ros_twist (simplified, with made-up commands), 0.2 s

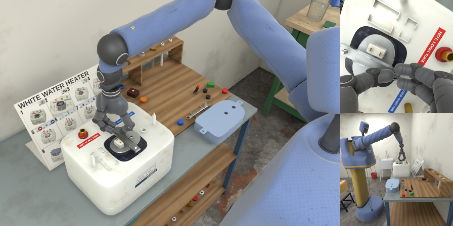R 670 100 240, 1 0 -100, 89 46 1, 2, tips 0 -16 160, 15 6 158, -15 12 161. Base. Camera -12 527 1113, 50 -52 -70, -67 -74 7

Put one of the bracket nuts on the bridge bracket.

twist: {linear: {x: 0.007, y: 0.005, z: 0.010}, angular: {x: 0.02, y: -0.02, z: -0.86}}
gripper: {position: 0.000}
thumb: {thumb_x: 0.000, thumb_y: 0.000, thumb_z: 0.000}
index: {index_x: 0.000, index_y: 0.000, index_z: 0.000}
middle: {middle_x: 0.000, middle_y: 0.006, middle_z: 0.007}
cmd_vel: {linear: {x: 0.000, y: 0.000}, angular: {z: 0.00}}
